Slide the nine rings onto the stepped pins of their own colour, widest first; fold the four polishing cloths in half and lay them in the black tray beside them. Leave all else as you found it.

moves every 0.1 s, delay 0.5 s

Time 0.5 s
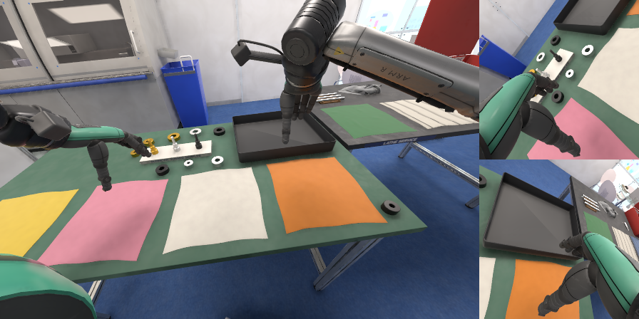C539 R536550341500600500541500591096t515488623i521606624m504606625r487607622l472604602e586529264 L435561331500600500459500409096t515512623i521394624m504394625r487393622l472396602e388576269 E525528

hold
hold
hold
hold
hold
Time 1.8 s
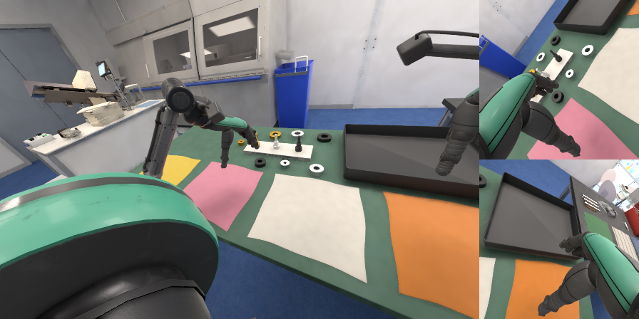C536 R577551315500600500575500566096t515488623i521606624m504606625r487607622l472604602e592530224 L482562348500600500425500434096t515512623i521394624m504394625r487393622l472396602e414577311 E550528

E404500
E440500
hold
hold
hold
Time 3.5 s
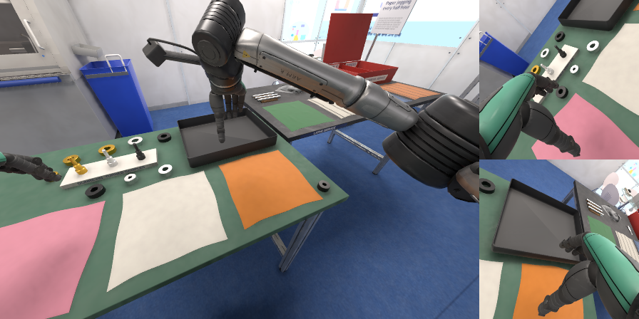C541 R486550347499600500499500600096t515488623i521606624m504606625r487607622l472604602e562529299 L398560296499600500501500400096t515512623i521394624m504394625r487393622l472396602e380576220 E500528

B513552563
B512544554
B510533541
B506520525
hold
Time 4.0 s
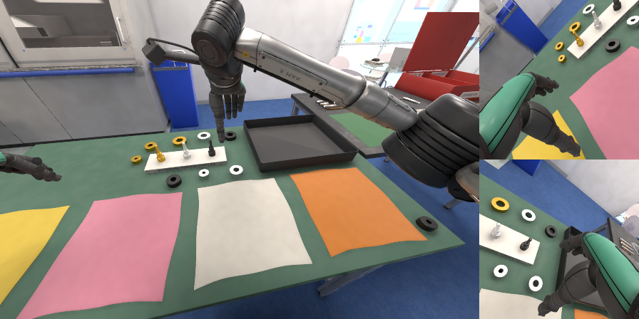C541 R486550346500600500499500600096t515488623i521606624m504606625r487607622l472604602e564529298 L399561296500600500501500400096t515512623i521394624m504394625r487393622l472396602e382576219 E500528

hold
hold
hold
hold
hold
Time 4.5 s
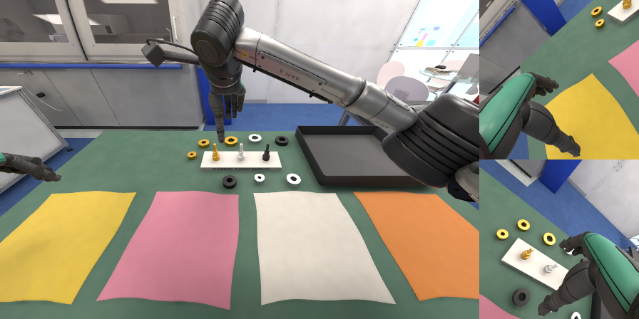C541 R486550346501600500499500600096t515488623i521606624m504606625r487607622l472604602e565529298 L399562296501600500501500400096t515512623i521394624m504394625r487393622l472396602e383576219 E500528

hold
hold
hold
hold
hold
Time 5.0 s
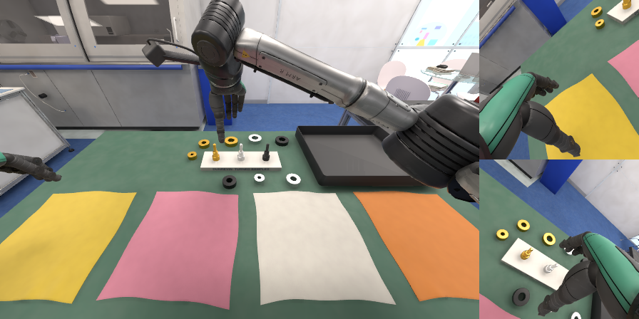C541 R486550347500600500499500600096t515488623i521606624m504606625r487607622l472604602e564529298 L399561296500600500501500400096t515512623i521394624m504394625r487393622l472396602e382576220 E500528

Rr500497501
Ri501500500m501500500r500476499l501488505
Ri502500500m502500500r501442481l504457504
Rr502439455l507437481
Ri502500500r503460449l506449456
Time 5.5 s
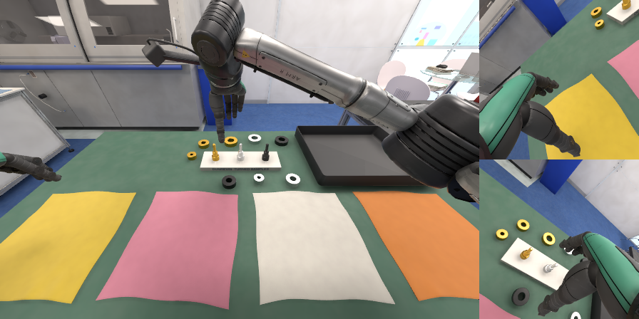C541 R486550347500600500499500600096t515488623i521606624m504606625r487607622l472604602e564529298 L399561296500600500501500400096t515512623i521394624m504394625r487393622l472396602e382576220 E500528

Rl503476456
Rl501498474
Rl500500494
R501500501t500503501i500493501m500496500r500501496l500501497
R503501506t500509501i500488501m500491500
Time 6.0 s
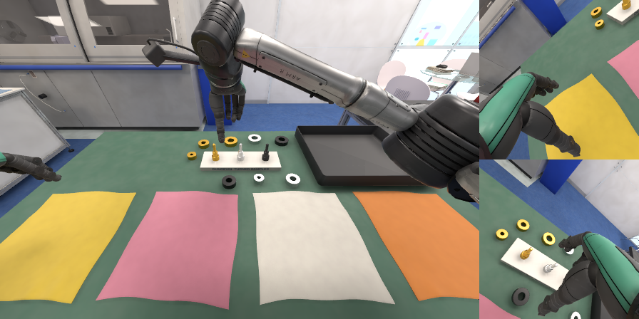C541 R486550347500600500499500600096t515488623i523605624m506606625r490540576l479538576e564529298 L399561296500600500501500400096t515512623i521394624m504394625r487393622l472396602e382576220 E500528

R507502513t500511501i500488501m500488500
R511503520t500511500i500495500m500489500
R515503527t500504500i500497500m500495500
R518504534t500502500i500499500m500499500
R520505538t500501500m500499500
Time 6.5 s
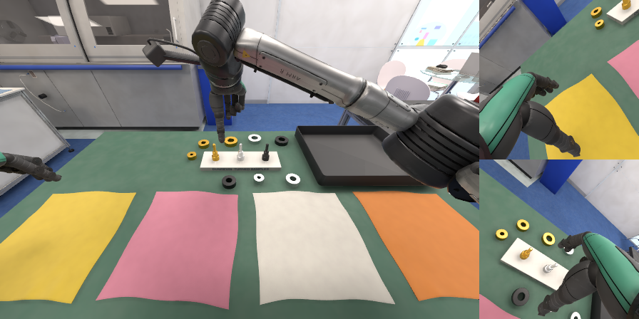C541 R486550348500600500499500600095t515491624i524598626m506602625r490540567l478539561e564529298 L399561296500600500501500400096t515512623i521394624m504394625r487393622l472396602e382576220 E500528

R521506539t500502500
R521507539
R520508538
R520510537
R520514537
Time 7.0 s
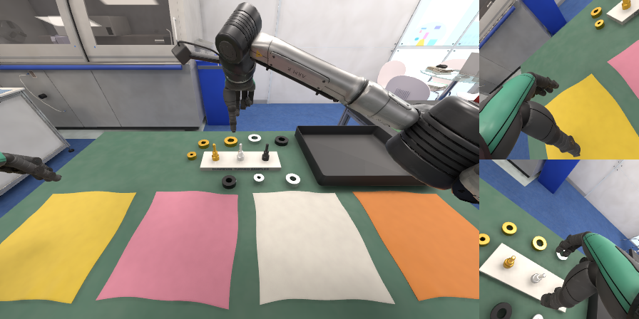C541 R494552363500600500499500600077t515501624i524592626m506593625r490540566l478539560e565530298 L399561296500600500501500400096t515512623i521394624m504394625r487393622l472396602e382576220 E500528

R519519535
R517525532
R514531527
R511536521
R508538515
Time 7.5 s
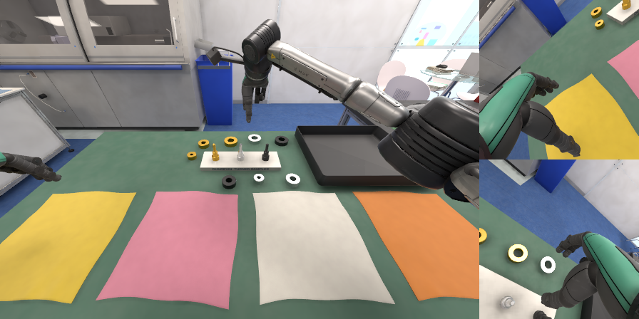C541 R506558386500600499499501600075t515502624i524592626m506592625r490540566l478539560e561530299 L399561296500600500501500400096t515512623i521394624m504394625r487393622l472396602e382576220 E500528

R504535509
R502528505
R500519502
R500511500
R500505500
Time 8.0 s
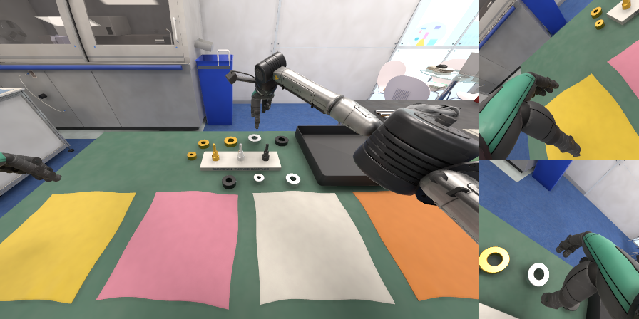C541 R512574397500600500499500600075t515502624i524592626m506592625r490540566l478539560e554535299 L399561296500600500501500400096t515512623i521394624m504394625r487393622l472396602e382576220 E500528

hold
hold
hold
R500502500
R500504500
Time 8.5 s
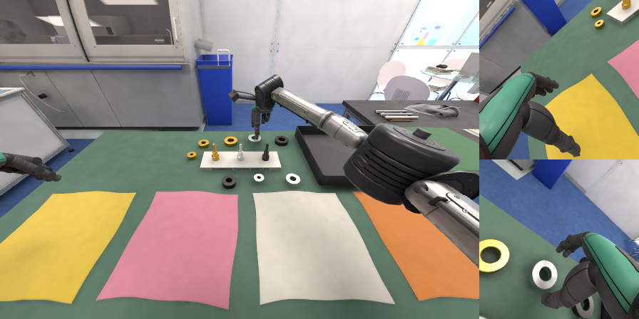C541 R513584399500600500499500600075t515502624i524592626m506592625r490540566l478539560e553540299 L399561296500600500501500400096t515512623i521394624m504394625r487393622l472396602e382576220 E500528

R500505500
R500505500
R499505500
R499505500500501499500
R500505500
R500505500500500500500
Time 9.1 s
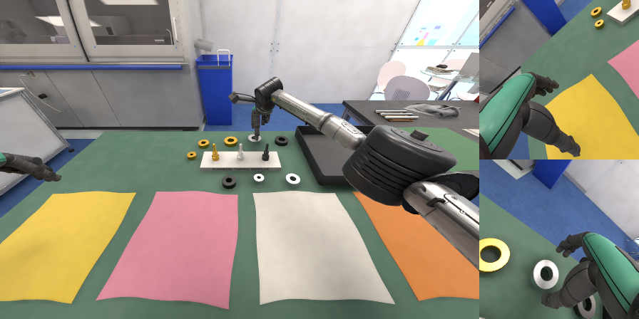C541 R512585399500600500499500600075t515502624i524592626m506592625r490540566l478539560e553540299 L399561296500600500501500400096t515512623i521394624m504394625r487393622l472396602e382576220 E500528

R500505500
R500506500
R500506499
R500505499
R500505500
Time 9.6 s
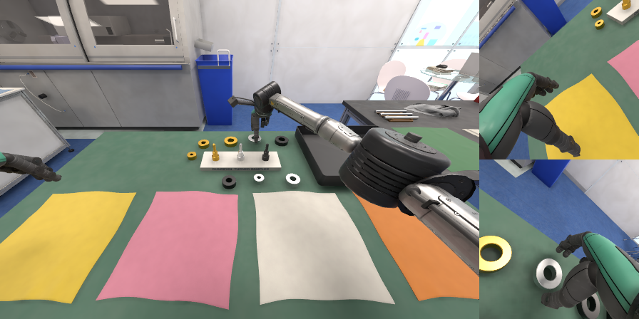C541 R512588399500600500499500600075t515502624i524592626m506592625r490540566l478539560e552541299 L399561296500600500501500400096t515512623i521394624m504394625r487393622l472396602e382576220 E500528

R500505500
R500505500
R500505500
R500506500
R500505499
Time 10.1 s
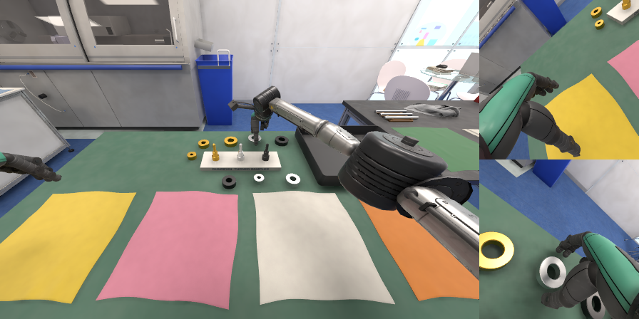C541 R512591399500600500499500600075t515502624i524592626m506592625r490540566l478539560e552543299 L399561296500600500501500400096t515512623i521394624m504394625r487393622l472396602e382576220 E500528

R500499499m501500500
R500499500
hold
hold
hold
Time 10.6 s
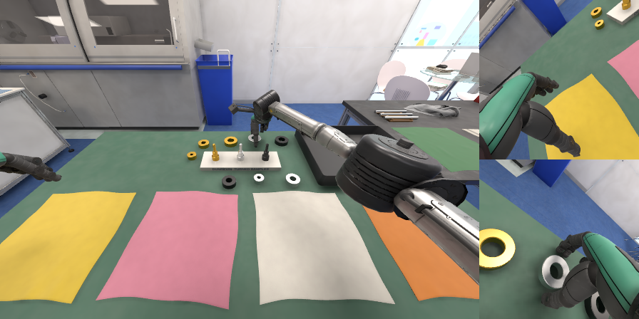C541 R512594399500600501499499600075t515502624i524592626m506592625r490540566l478539560e552544299 L399561296500600500501500400096t515512623i521394624m504394625r487393622l472396602e382576220 E500528

hold
R500499500
R500498499
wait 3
Rt500506500i500495500m500494500
R500500500499500500500t500512500i500490500m500489500
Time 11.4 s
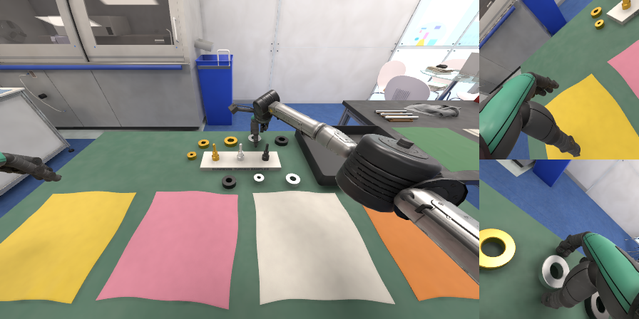C541 R512593399500600500499500600075t515502624i524592626m507592625r490540566l478539560e551543299 L399561296500600500501500400096t515512623i521394624m504394625r487393622l472396602e382576220 E500528

Rt500512500i500489500m500488500
Rt500512500i500489500m500488500
Rt500501500i500501500m499500500
Rt500506500i500499500m499499500r500500499l501500498
Rt501515498i499496499m500496498r500500497
Rt501520497i499491499m500492498l501500497
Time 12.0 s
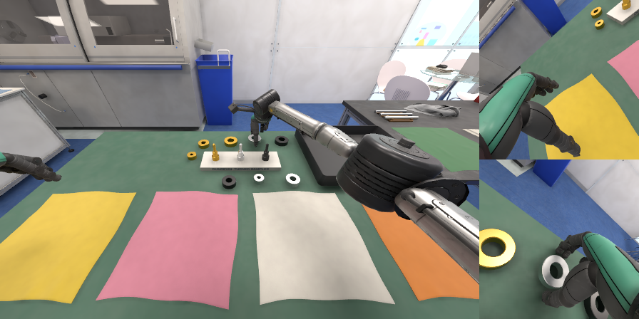C541 R512593399500600499499501600060t515509624i524585626m507584625r490540566l478539560e551543299 L399561296500600500501500400096t515512623i521394624m504394625r487393622l472396602e382576220 E500528

Rm500492498r500500497
Rt501521496i499487499m500487498r500500497l501500497
Rr500500497
Rr500500497l500500498
R500499500r500500497l500500498
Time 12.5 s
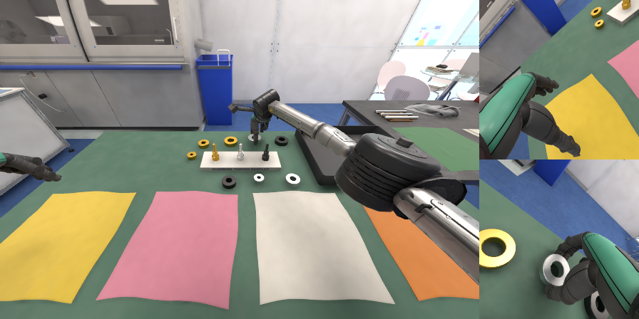C541 R512593399500600499499501600049t516516624i524581625m506580625r490540564l479539558e551543299 L399561296500600500501500400096t515512623i521394624m504394625r487393622l472396602e382576220 E500528

R500495500
R500489499r500501497l500501498
R500481499
R499475499
R498470497r499501499l500501499
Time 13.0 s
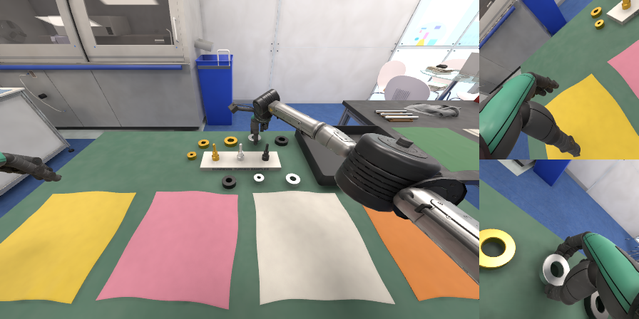C541 R512593399500600499499501600048t516516624i524580626m506579625r490540560l479539554e551543299 L399561296500600500501500400096t515512623i521394624m504394625r487393622l472396602e382576220 E500528

R497466494
R495468487
R492473480r500502499l500501499
R490481474500500500500
R488488470
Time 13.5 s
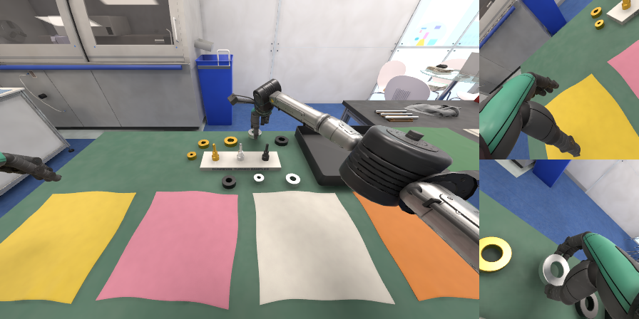C541 R512583398500600499499501600048t516516624i524580626m506579625r490541557l479541552e552539299 L399561296500600500501500400096t515512623i521394624m504394625r487393622l472396602e382576220 E500528

R486494468500500500500
R486498468
R488500472
R490500477
R493500484
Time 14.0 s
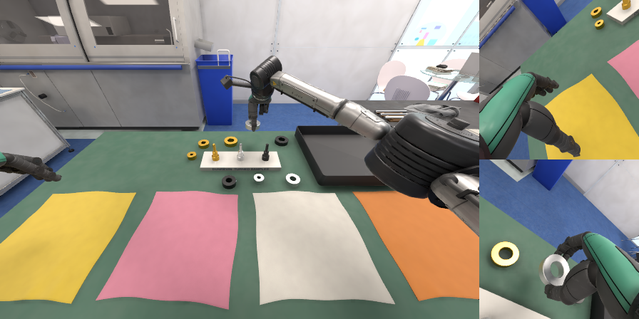C541 R507571387500600500499500600048t516516624i524580626m506579625r490543556l478542551e563535299 L399561296500600500501500400096t515512623i521394624m504394625r487393622l472396602e382576220 E500528

R496500490
R498500495
hold
hold
R499499497
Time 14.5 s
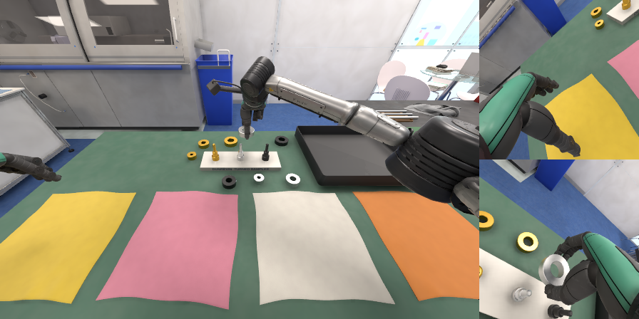C541 R502570373501600500499500600048t516516624i524580626m506579625r490543556l478542551e569536298 L399561296500600500501500400096t515512623i521394624m504394625r487393622l472396602e382576220 E500528

R498499494
R496499491
R495499489
R494499486e503505499
R494500485
R495505487
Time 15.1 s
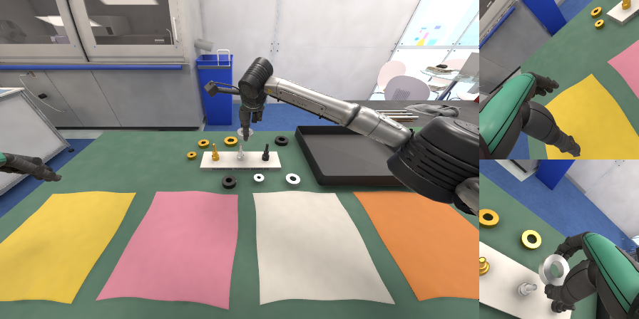C541 R501570372500600500499500600048t516516624i524580626m506579625r490543556l478542551e570536297 L399561296500600500501500400096t515512623i521394624m504394625r487393622l472396602e382576220 E500528

R496511491
R498515495
R500517499
R500518500
R500517500500500501500
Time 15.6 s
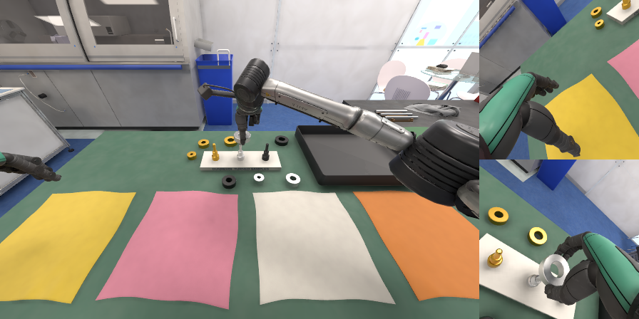C541 R498570365500600500499500600048t516516624i524580626m506579625r490543556l478542551e571537297 L399561296500600500501500400096t515512623i521394624m504394625r487393622l472396602e382576220 E500528

R500514499
R500512499
R500508499
R500504500
R500502500
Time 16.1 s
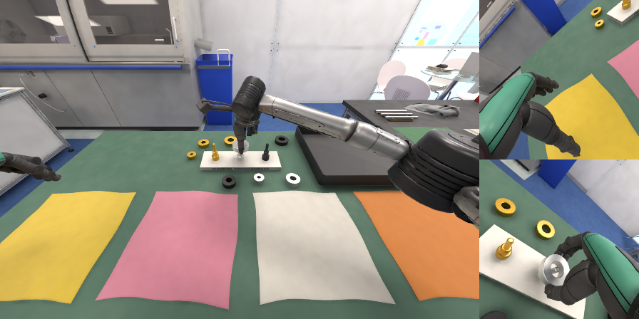C541 R497579363500600500499500600048t516516624i524580626m506579625r490543556l478542551e572541296 L399561296500600500501500400096t515512623i521394624m504394625r487393622l472396602e382576220 E500528

hold
hold
hold
hold
hold
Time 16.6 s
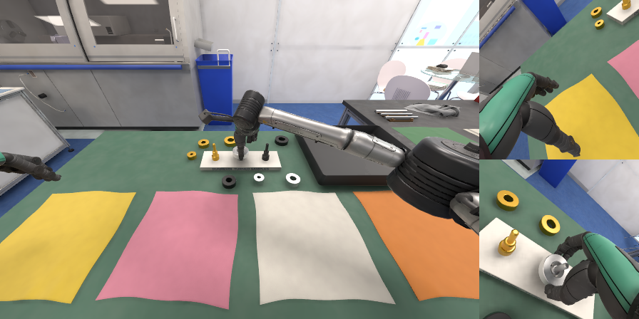C541 R498584363500600500499500600048t516516624i524580626m506579625r490543556l478542551e572543296 L399561296500600500501500400096t515512623i521394624m504394625r487393622l472396602e382576220 E500528

R500501500
R501502500
R501504500
R500504500
R500504500
R500504500
R500504500
R500504499
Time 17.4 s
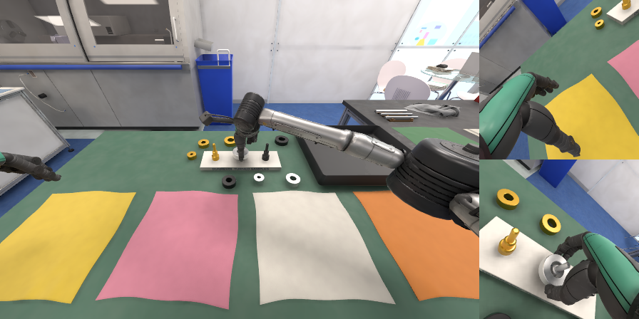C541 R498586363500600500499500600048t516516624i524580626m506579625r490543556l478542551e572544296 L399561296500600500501500400096t515512623i521394624m504394625r487393622l472396602e382576220 E500528

R500503499
R500503500
R500504500
R500504500
R500503499501500499500
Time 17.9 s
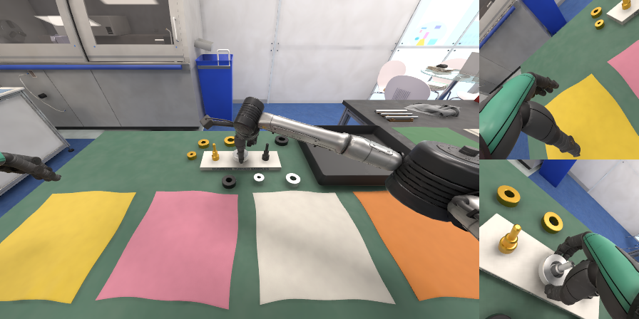C541 R498588363500600500499500600048t516516624i524580626m506579625r490543556l478542551e572545296 L399561296500600500501500400096t515512623i521394624m504394625r487393622l472396602e382576220 E500528

R500505499
R500500500500500500500
hold
hold
hold
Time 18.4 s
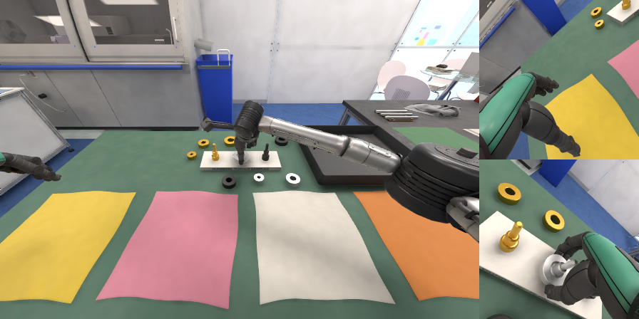C541 R498590364500600501499499600048t516516624i524580626m506579625r490543556l478542551e572545296 L399561296500600500501500400096t515512623i521394624m504394625r487393622l472396602e382576220 E500528

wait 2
Rt500518497i499491499m500491498
Rt500507499i500497499m500496499
Rt500499500i500501500m500501500
Rt500499500i500501500m500501500
Rt500498500i500502500m500502500
Rt500498500i500502500m500502500
Rt500495500i500505500m500505500r500500501l500500501
Rt500490500i500510500m500511500r500498504l501498503
Rt500490500i500508500r500499503l501497504
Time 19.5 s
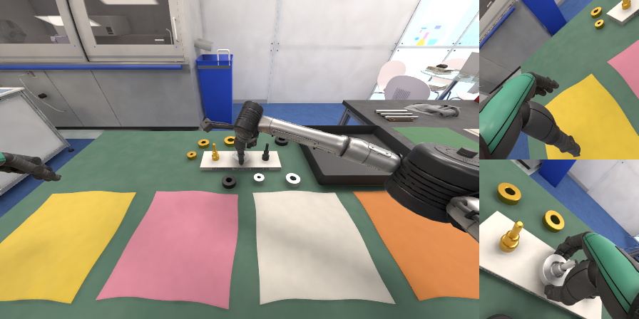C541 R498590364500600500500500600053t515513624i524582626m506580625r490543556l478542551e572545296 L399561296500600500501500400096t515512623i521394624m504394625r487393622l472396602e382576220 E500528

Rm500508500r500498506l500499503
Rm500503500r500499505l500499502
Rm500501500r500500504l500500502
Rm500499500r500500503
R500495500l500500502
R500489500r500500502
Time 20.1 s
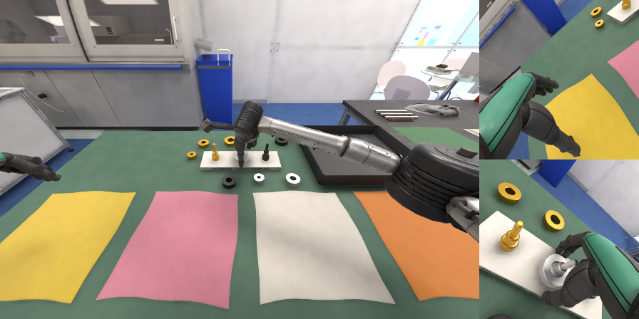C541 R498590363500600501499499600074t515502624i524591626m506592625r490541561l478540555e572545296 L399561296500600500501500400096t515512623i521394624m504394625r487393622l472396602e382576220 E500528

R500481499t500501500r500500501l500500502
R500474499
R501467500
R501464501l501500501
R509469507
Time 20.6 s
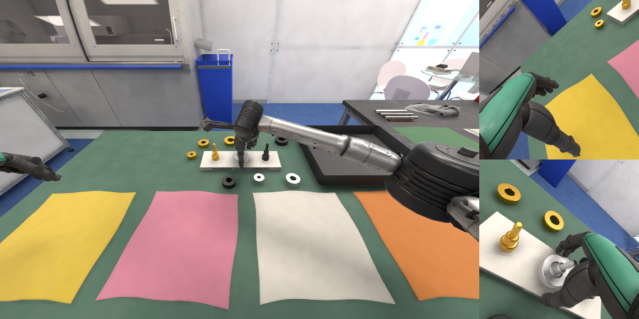C541 R498587364500600501499499600075t515502624i524591626m506592625r490541565l478540557e572544296 L399561296500600500501500400096t515512623i521394624m504394625r487393622l472396602e382576220 E500528

R519478514
R527488520499500500500
R531496522
R532500523
R533500523
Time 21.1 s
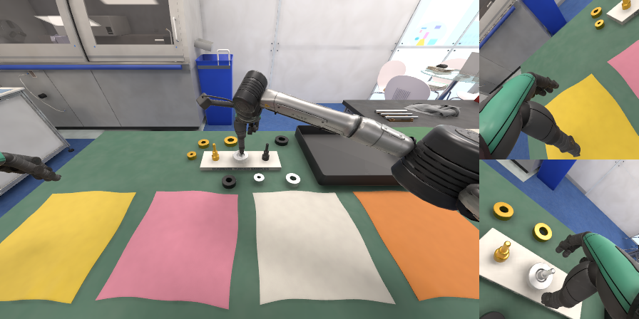C541 R500570366500600501499499600074t515502624i524591626m506592625r490541566l479540559e572537297 L399561296500600500501500400096t515512623i521394624m504394625r487393622l472396602e382576220 E500528

R532500523
R532500523
R532500523
R532500522
R531502522
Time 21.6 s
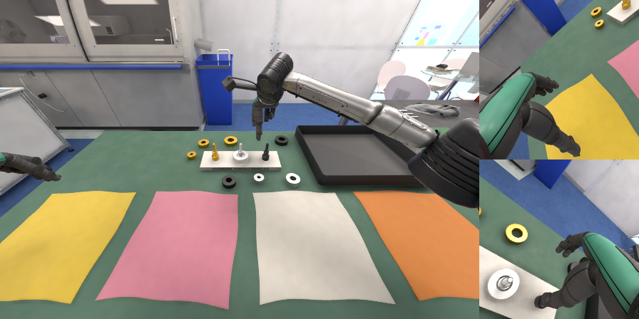C541 R515569376500600500499500600074t515502624i524591626m506592625r490541566l479540559e577536295 L399561296500600500501500400096t515512623i521394624m504394625r487393622l472396602e382576220 E500528

R530506522
R526516518
R521525514
R513533509
R506536504
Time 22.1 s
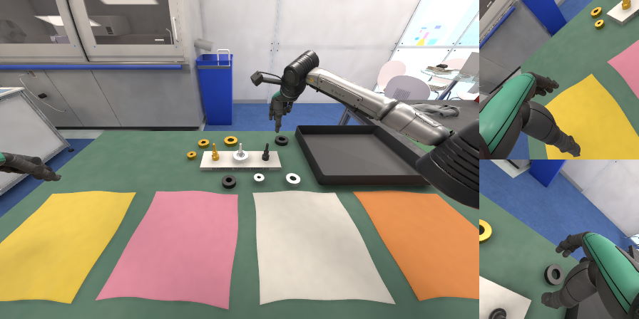C541 R532569389500600500499500600074t515502624i524591626m506592625r490541566l479540559e578535295 L399561296500600500501500400096t515512623i521394624m504394625r487393622l472396602e382576220 E500528

R502533501
R501527500
R500519499
R500512499
R500506500
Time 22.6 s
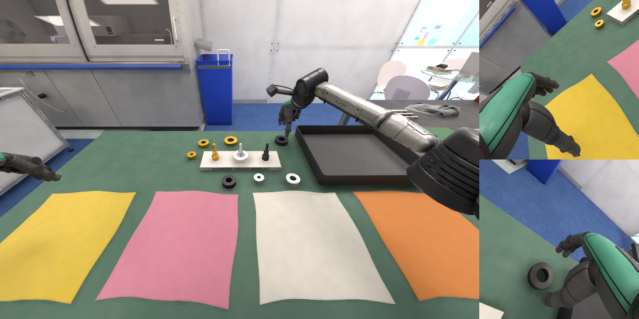C541 R541583396500600500499500600074t515502624i524591626m506592625r490541566l479540559e577541295 L399561296500600500501500400096t515512623i521394624m504394625r487393622l472396602e382576220 E500528

R500502500
hold
hold
hold
hold
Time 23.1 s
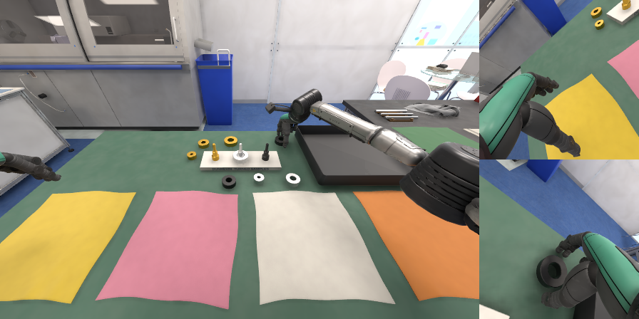C541 R541592396500600500499500600074t515502624i524591626m506592625r490541566l479540559e577545294 L399561296500600500501500400096t515512623i521394624m504394625r487393622l472396602e382576220 E500528

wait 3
R500500499t500506500i500496500m500495500
R499501498500499499500t500511500i500490500m500489500
Rt500512500i500489500m500488500
Rt500511500i500489500m500488500
Rt500510500i500489500m500493500
Rt500501500i499498500m500499500
Rt500509499i499496499m500496498r500500498l500500499
Rt501518497i498492498m500492497r500500497l500500497
